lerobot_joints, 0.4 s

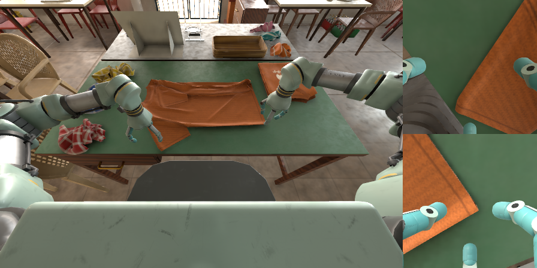R joints 89 51 -104 95 -120 92 -13, 510 -329 859, 0 -3 -100, -87 -50 2, 60, tips 0 -38 147, 33 18 146, -33 19 147. L joints 71 51 -81 119 -139 112 34, 415 239 859, -2 2 -100, 100 5 -2, 109, tips 0 63 147, 54 -31 147, -54 -32 147. Torso joints 354. Base. Head 0 58. Camera 95 0 1374, 53 0 -85, 0 -100 0
{"right_j1.pos": 89.2, "right_j2.pos": 51.5, "right_j3.pos": -103.8, "right_j4.pos": 94.6, "right_j5.pos": -120.3, "right_j6.pos": 91.8, "right_j7.pos": -13.3, "right_grip.pos": 42, "right_thumb_x.pos": 0.0, "right_thumb_y.pos": -38.0, "right_thumb_z.pos": 146.6, "right_index_x.pos": 32.9, "right_index_y.pos": 18.5, "right_index_z.pos": 146.5, "right_middle_x.pos": -32.8, "right_middle_y.pos": 19.0, "right_middle_z.pos": 146.7, "left_j1.pos": 71.5, "left_j2.pos": 50.7, "left_j3.pos": -81.5, "left_j4.pos": 119.4, "left_j5.pos": -139.5, "left_j6.pos": 112.5, "left_j7.pos": 33.8, "left_grip.pos": 77, "left_thumb_x.pos": 0.0, "left_thumb_y.pos": 62.6, "left_thumb_z.pos": 146.8, "left_index_x.pos": 54.4, "left_index_y.pos": -31.4, "left_index_z.pos": 146.6, "left_middle_x.pos": -54.4, "left_middle_y.pos": -31.5, "left_middle_z.pos": 146.8, "t1.pos": 354.1, "forward.pos": 0.0, "left.pos": 0.0, "turn_left.pos": 0.0, "pan.pos": 0.0, "tilt.pos": 58.0}

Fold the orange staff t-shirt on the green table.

{"right_j1.pos": 86.3, "right_j2.pos": 51.3, "right_j3.pos": -103.8, "right_j4.pos": 93.9, "right_j5.pos": -121.1, "right_j6.pos": 89.1, "right_j7.pos": -12.2, "right_grip.pos": 42, "right_thumb_x.pos": 0.0, "right_thumb_y.pos": -37.7, "right_thumb_z.pos": 146.3, "right_index_x.pos": 33.3, "right_index_y.pos": 18.6, "right_index_z.pos": 146.5, "right_middle_x.pos": -32.9, "right_middle_y.pos": 18.9, "right_middle_z.pos": 147.3, "left_j1.pos": 68.5, "left_j2.pos": 50.2, "left_j3.pos": -82.2, "left_j4.pos": 118.6, "left_j5.pos": -141.4, "left_j6.pos": 110.0, "left_j7.pos": 34.9, "left_grip.pos": 77, "left_thumb_x.pos": 0.0, "left_thumb_y.pos": 62.7, "left_thumb_z.pos": 146.7, "left_index_x.pos": 54.7, "left_index_y.pos": -31.6, "left_index_z.pos": 146.6, "left_middle_x.pos": -54.7, "left_middle_y.pos": -31.7, "left_middle_z.pos": 146.8, "t1.pos": 354.1, "forward.pos": 0.1, "left.pos": 0.0, "turn_left.pos": 0.0, "pan.pos": -0.2, "tilt.pos": 57.9}
